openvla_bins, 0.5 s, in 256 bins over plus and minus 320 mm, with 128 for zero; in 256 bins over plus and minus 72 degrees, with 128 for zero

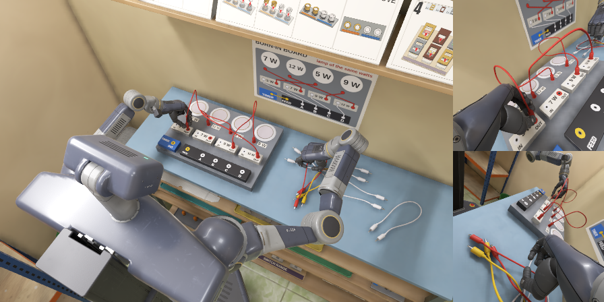R 306 64 1297, 8 55 83, -92 -28 27, 6, tips 17 32 107, 18 62 108, 6 43 74, -10 40 66, -21 39 60. L -164 -111 1419, 35 66 67, -76 62 -21, 5, tips 15 -37 124, 24 -58 125, 6 -56 126, -10 -43 56, -22 -42 51. Base. Camera 1202, -9 -54 -83

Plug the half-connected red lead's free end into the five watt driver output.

128 128 129 128 128 128 17 128 128 128 128 128 128 128 128 128 128 128 128 128 128 128 128 128 128 128 128 128 0 128 128 128 128 128 128 128 128 128 128 128 128 128 128 128 128 128 128
